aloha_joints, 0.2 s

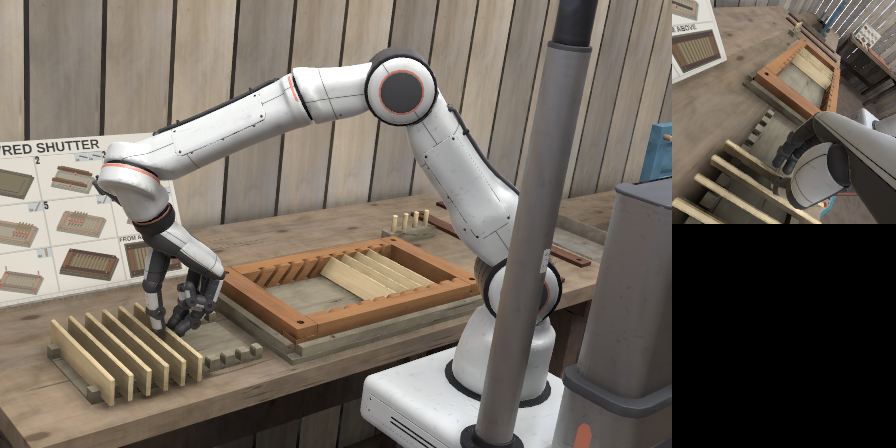R joints -50 32 88 -47 99 116, 462 373 63, 0 16 -99, -1 -99 -16, 13, tips 22 50 177, 34 83 178, 9 84 178, -14 57 94, -30 55 85. Torso joints 465. Base. Camera -679 1062 725, 70 -63 -33, -64 -76 11
[-0.880, 0.562, 1.529, -0.829, 1.729, 2.027, 0.09, 0.022, 0.050, 0.177, 0.034, 0.083, 0.178, 0.009, 0.084, 0.178, -0.014, 0.057, 0.094, -0.030, 0.055, 0.085, 0.465, 0.000, 0.000, 0.000]

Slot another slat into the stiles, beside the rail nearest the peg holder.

[-0.876, 0.564, 1.545, -0.820, 1.704, 2.041, 0.09, 0.022, 0.050, 0.177, 0.034, 0.083, 0.178, 0.009, 0.084, 0.178, -0.014, 0.057, 0.094, -0.030, 0.055, 0.085, 0.465, 0.000, 0.000, 0.000]
